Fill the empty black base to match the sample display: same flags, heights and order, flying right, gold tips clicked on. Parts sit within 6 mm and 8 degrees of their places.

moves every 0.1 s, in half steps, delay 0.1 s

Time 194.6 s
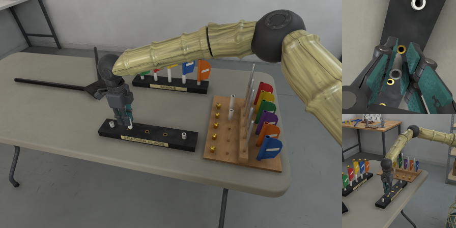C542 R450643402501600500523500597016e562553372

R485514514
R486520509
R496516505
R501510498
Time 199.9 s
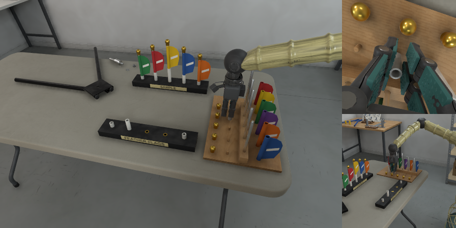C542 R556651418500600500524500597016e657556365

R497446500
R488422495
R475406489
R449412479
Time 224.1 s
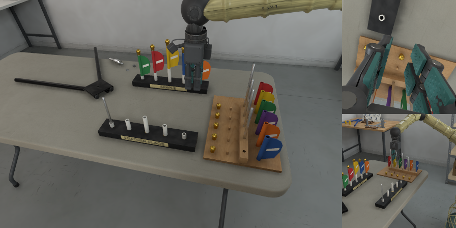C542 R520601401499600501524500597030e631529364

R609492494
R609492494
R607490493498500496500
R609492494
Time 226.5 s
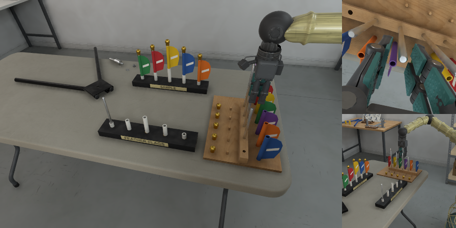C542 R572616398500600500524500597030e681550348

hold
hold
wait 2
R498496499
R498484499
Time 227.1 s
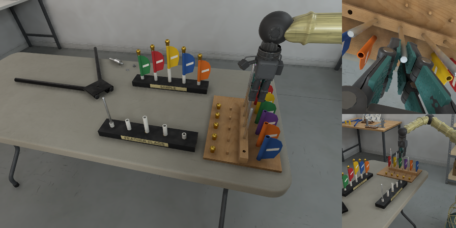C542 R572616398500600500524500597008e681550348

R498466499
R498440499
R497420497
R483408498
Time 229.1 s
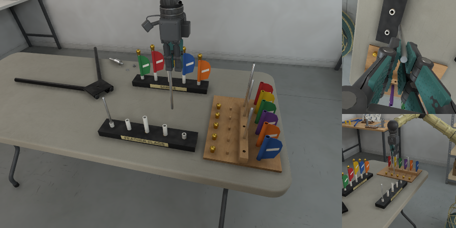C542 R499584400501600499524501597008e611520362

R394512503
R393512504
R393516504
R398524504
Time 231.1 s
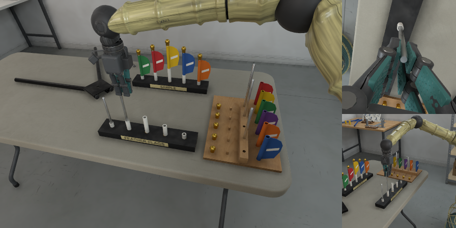C542 R456609402500600500524500597008e569533366

R500516500
R500522500
R500532500
R500534500
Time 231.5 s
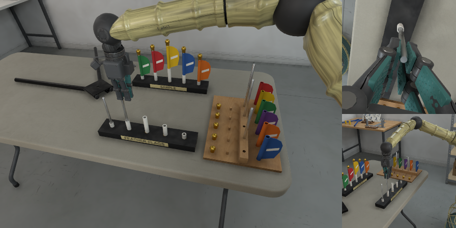C542 R456614402500600500524500597008e569535367

R498522499
hold
hold
hold
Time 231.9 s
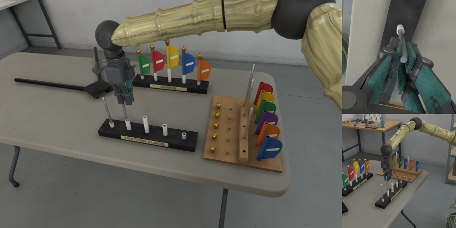C542 R456617402500600501524499597008e568537368

R500500500500500500521
R500498500
R500490500
R500476500
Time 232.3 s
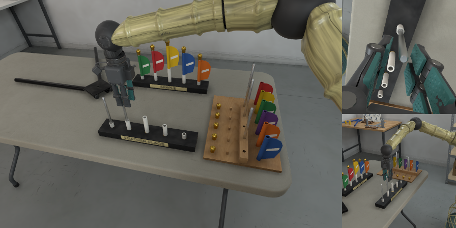C542 R456617402500600501524499597030e568537368

R501456498
R503438500
R516420503
R534412506
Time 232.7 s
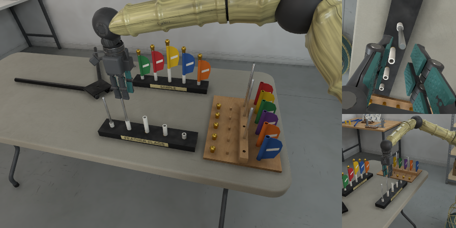C542 R456607402500600501524499597030e569534366

R560424513
R582446519
R595464522
R599472523
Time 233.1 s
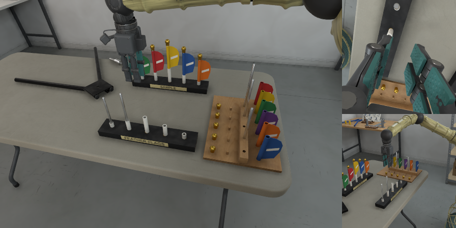C542 R471592405500600501524499597030e581526365

R601478522
R601480522
R602482523
R602484523
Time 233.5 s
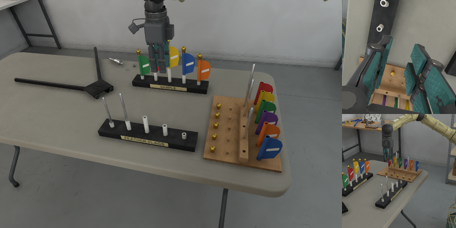C542 R492588410500600501524499597030e601524365

R603486521
R603490521
R602492523
R602496523
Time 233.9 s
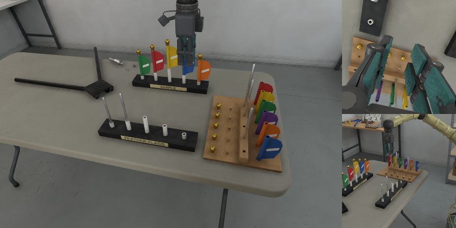C542 R514585414500600501524499597030e621525364

R604498524
R603500521498500499500
R601504522
R602506523
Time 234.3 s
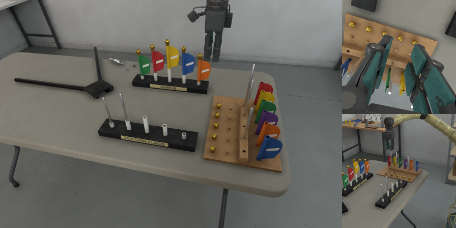C542 R537585419500600500524500597030e639528361

R602510523
R601510522
R601512522
R601514522
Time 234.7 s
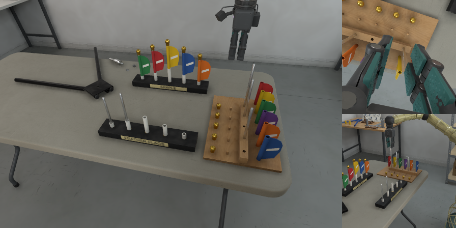C542 R559587424500600500524500597030e656533357

R596524520
R585532518
R556538512
R524534505
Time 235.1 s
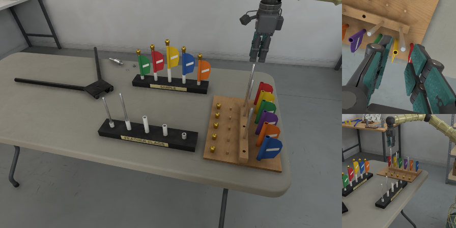C542 R578593428500600500524500597030e669541352

R506520500
hold
R498498499
hold
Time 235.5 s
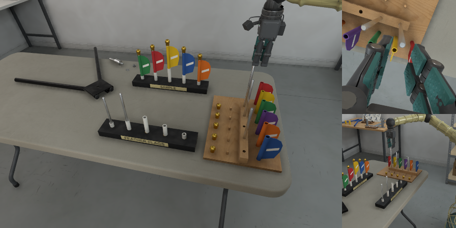C542 R580597429500600500524500597030e672543352

hold
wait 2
R497498497
hold
hold
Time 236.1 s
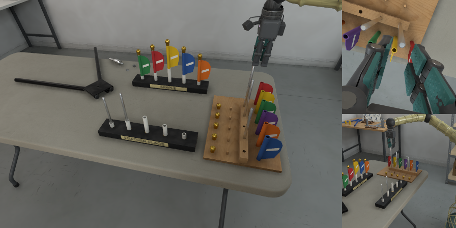C542 R580597429500600500524500597030e672543352

hold
R498518499
R498536499
R500548500
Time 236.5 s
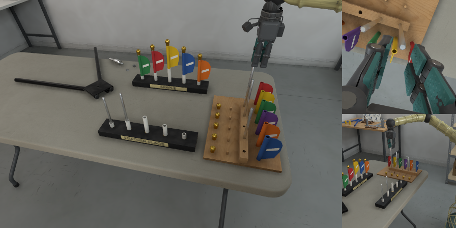C542 R580600428500600500524500597030e672543352

R500544500
R498532499
R498514499
R498504499
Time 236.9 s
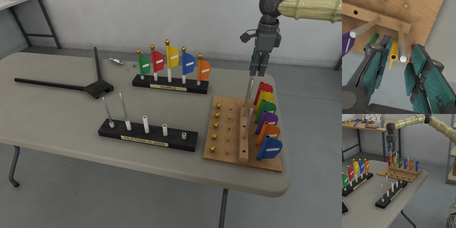C542 R580608429500600500524500597030e672546353

hold
R498500499500500500470
hold
hold
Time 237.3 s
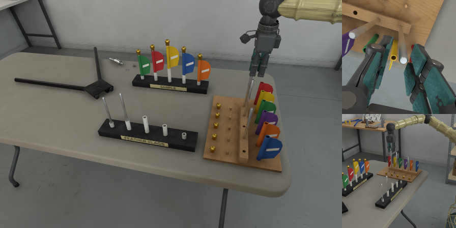C542 R580608429500600500524500597023e672547353

hold
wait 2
R500490497
R500474497
R498452499
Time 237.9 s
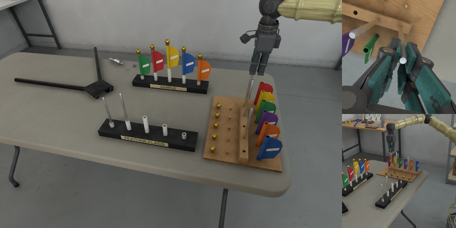C542 R580608429500600500524500597008e672546353

R498428499
R491412498e487472497
R478400492e476464500
R457404486e461456505
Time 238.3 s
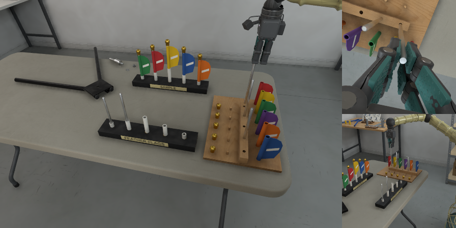C542 R579594428500600500524500597008e671542352

R431416479e450452509
R412438473e440454514
R402458470
R399472467
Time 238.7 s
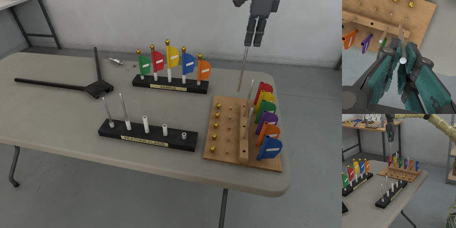C542 R566576425500600500524500597008e661532353

R394480466500500500500
R391486466
R391494466
R393498468
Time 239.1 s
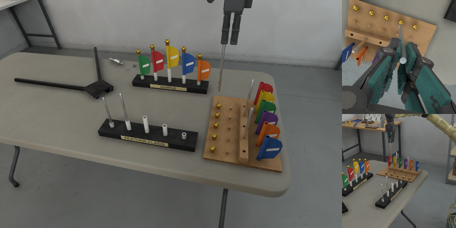C542 R544572418501600500524500597008e646524356

R393498468
R391500466
R393502465
R393504465
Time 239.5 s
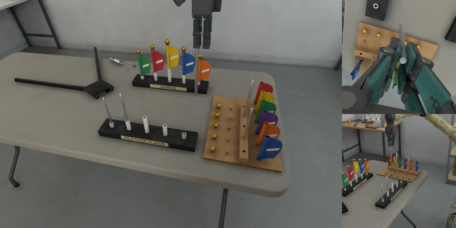C542 R521572411501600500524500597008e628519359

R391504466
R391504466
R391506466
R396510467
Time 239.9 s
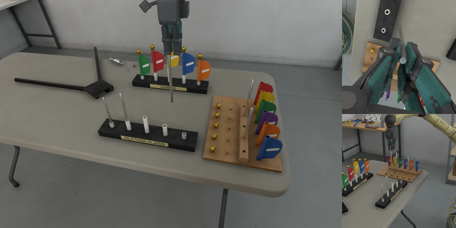C542 R498572404501600500524500597008e609516360

R399522470
R420530476
R454536486
R484530494
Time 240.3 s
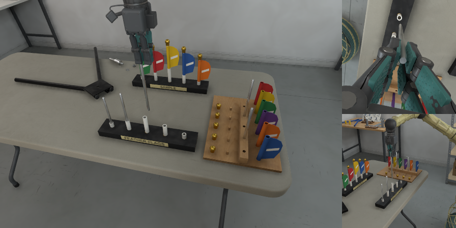C542 R477577398502600500524500597008e590517361

hold
R500502500
hold
hold
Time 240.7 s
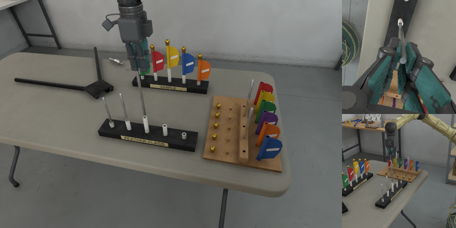C542 R475581397501600500524500597008e589518361

hold
hold
R503500500
hold
hold
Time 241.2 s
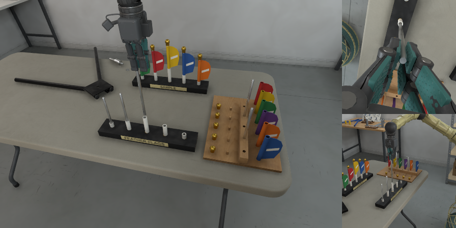C542 R475581397501600500524500597008e589518361

hold
R497502500
R496510499499500502500
R496522499
R498536499
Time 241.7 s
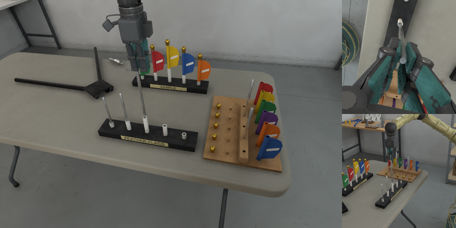C542 R475582397500600500524500597008e589518362

R500558500
R500576500
R500572500
R500558500
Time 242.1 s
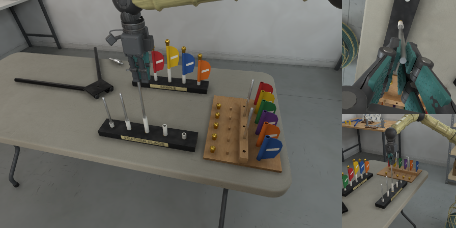C542 R475593397500600499524501597008e589523364

R500536497
R498522499
R498516499
R498522499
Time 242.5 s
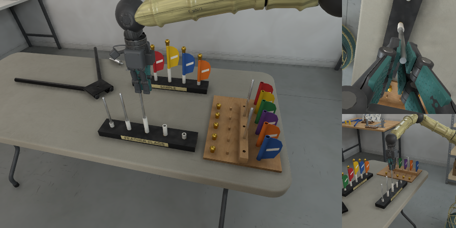C542 R474603397500600499524501597008e589526366

R500530500
R500534500
R500524500
hold
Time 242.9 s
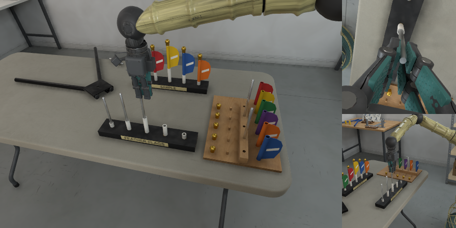C542 R474609397500600499524501597008e588529367

hold
hold
hold
R500500500500500500521
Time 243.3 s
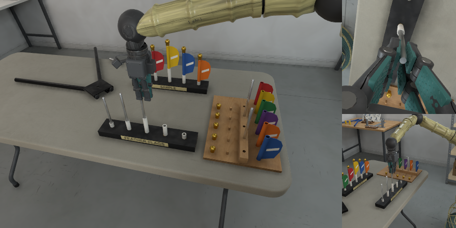C542 R474610397500600499524501597008e588529368

R500498500
R500490500
R501476498
R500456497
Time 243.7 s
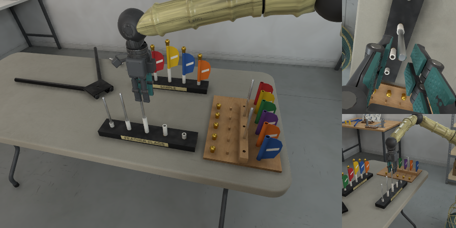C542 R474609397500600499524501597030e588529368

R501436498
R516422503
R537418506
R567438511
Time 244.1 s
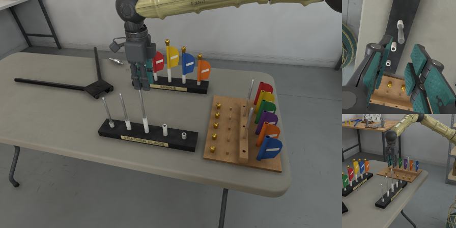C542 R477595398500600500524500597030e590524365

R589462514
R600484516
R600496516
R600500516
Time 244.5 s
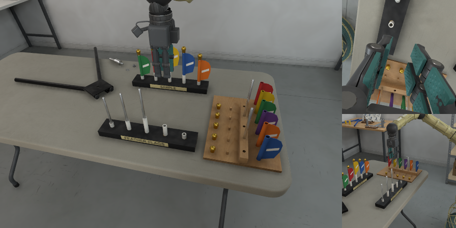C542 R496587401499600500524500597030e607521363

R600500516
R600500516
R600504516
R600504516500500497500
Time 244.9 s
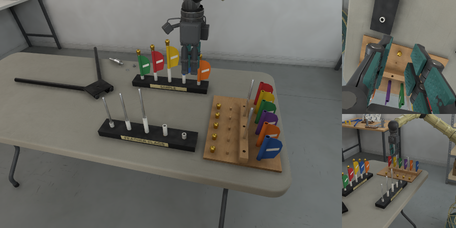C542 R517588404499600500524501597030e627523362

R600504516
R603506516
R600508516
R600514516
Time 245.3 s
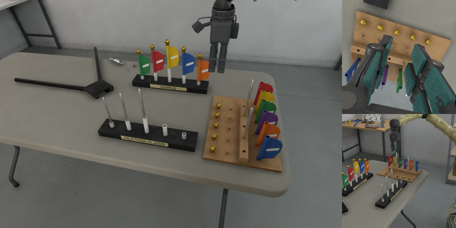C542 R539589407500600500524500597030e646527358

R599520515
R596524515
R593534515e571548480
R589542514
